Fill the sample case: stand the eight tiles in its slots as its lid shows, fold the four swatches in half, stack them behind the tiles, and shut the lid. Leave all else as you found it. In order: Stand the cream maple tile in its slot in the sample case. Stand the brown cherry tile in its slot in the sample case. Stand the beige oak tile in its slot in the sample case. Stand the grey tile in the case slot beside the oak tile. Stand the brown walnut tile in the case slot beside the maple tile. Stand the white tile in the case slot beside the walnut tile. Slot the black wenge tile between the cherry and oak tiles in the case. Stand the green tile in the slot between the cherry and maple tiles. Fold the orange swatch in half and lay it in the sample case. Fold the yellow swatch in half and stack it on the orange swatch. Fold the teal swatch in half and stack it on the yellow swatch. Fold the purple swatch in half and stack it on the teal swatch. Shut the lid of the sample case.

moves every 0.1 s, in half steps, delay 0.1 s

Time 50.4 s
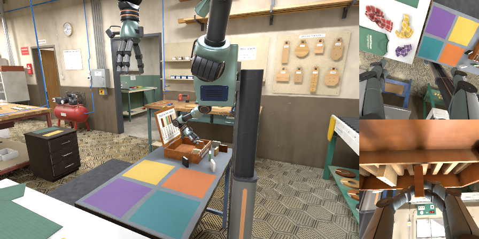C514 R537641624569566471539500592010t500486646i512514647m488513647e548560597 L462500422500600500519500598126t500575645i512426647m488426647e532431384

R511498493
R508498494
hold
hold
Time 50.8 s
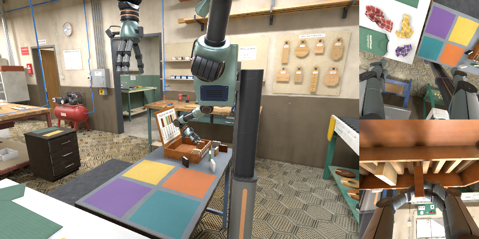C514 R539641623569566470539500592010t500486646i512514647m488513647e550560597 L462500422500600500519500598126t500575645i512426647m488426647e531431384

hold
R500504500
R501512498
R501516498
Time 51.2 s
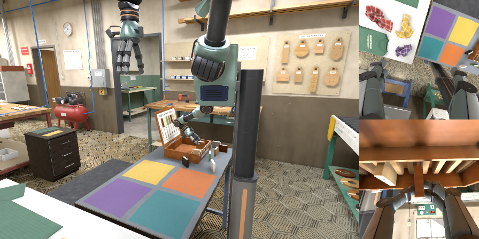C514 R539643623569566470539500592010t500486646i512514647m488513647e549560597 L462500422500600500519500598126t500575645i512426647m488426647e531431384

R501516498
R500514500
R503514499
R502516501
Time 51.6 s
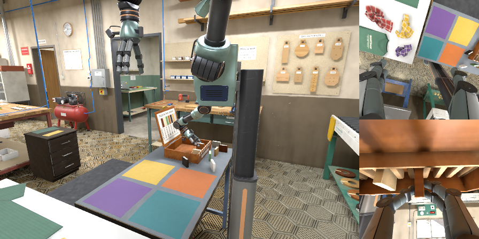C514 R539646623569566470539501592010t500486646i512514647m488513647e545561596 L462500422500600500519500598126t500575645i512426647m488426647e531431384

R501516498
R501518498
R501516498
hold
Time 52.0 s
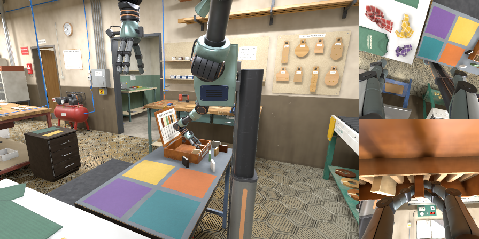C514 R539650623569566470539501592010t500486646i512514647m488513647e540561595 L462500422500600500519500598126t500575645i512426647m488426647e532431384

hold
hold
Rt500512495i500490496m500489495
Rt500504499i500497499m500496499
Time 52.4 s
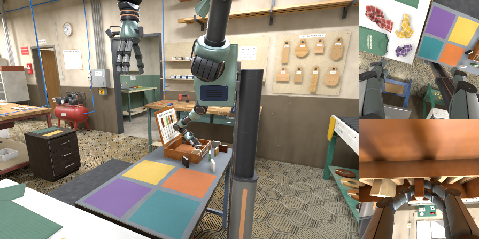C514 R539650623569566470539500592011t500486646i512514647m488513647e539561595 L462500422500600500519500598126t500575645i512426647m488426647e532431384

Rt500499500i500501500m500501500
Rt500498500i500502500m500502500
R503500499t500497500i500503500m500503500
Rt500496500i500504500m500504500
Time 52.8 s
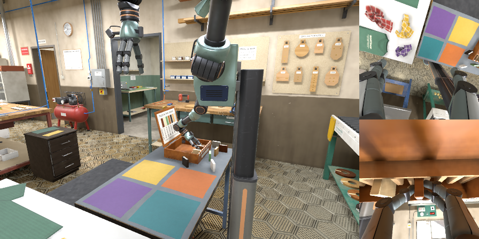C514 R539650623569566470539500592016t500483646i512516647m488516647e539561595 L462500422500600500519500598126t500575645i512426647m488426647e532431384

Rt500495500i500505500m500505500
Ri500503500
hold
hold
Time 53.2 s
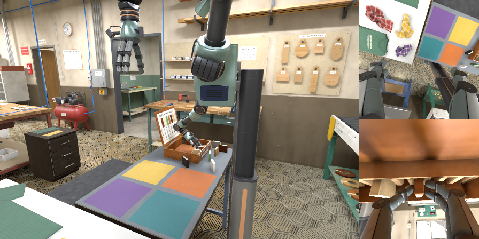C514 R539650623569566470539500592025t500478646i512520647m488520647e539561595 L462500422500600500519500598126t500575645i512426647m488426647e532431384

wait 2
R500496500t500499500i500502500m500502500
R497482503501502503500
R494466505504504508500
R496460505505504510500t500499499
R495460503505500512500t500497499i500503499m500502499
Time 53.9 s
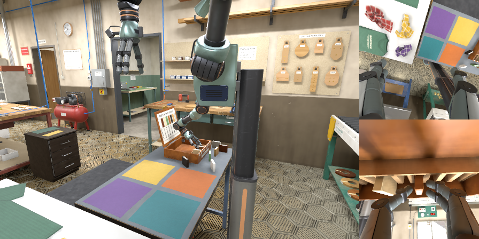C514 R537646624566569471540500591027t500477646i512522647m488522647e548560597 L462500422500600500519500598126t500575645i512426647m488426647e532431384

R496466501501494515500t500496500i500504500m500504500
R496470499500486519500t500496500
R496476499499480523500i500502500
R496480499497478524500m500501500
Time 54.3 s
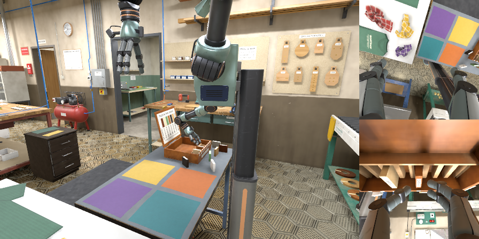C514 R536640624559577476534503594035t500474646i512525647m488525647e561556601 L462500422500600500519500598126t500575645i512426647m488426647e531431384

R498480499497476524500
R498480499498474525500
R499480497498474525500
R499482497497476524500
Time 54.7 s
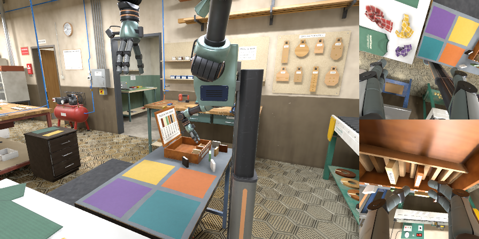C514 R535636625549586485515509598036t500473645i512526647m488526647e572547606 L462500422500600500519500598126t500575645i512426647m488426647e531431384

R498480499497476524500
R498480499498474525500
R498480499498474525500
R498482499497476524500
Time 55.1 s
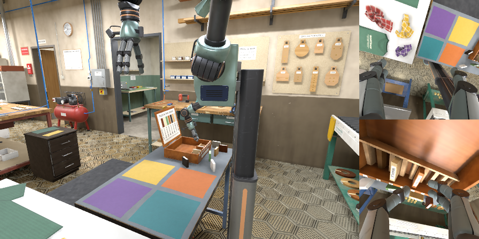C514 R534632625534594492492511599036t500473645i512526647m488526647e578533614 L462500422500600500519500598126t500575645i512426647m488426647e531431384

R497480501497476524500
R498482499499476523500
R499488497499484516500
hold
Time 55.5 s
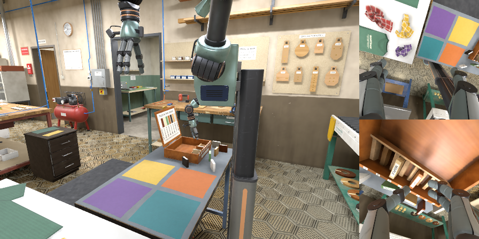C514 R533630625522598495476510597036t500473645i512526647m488526647e572512624 L462500422500600500519500598126t500575645i512426647m488426647e531431384

hold
R501498498
hold
B493500494
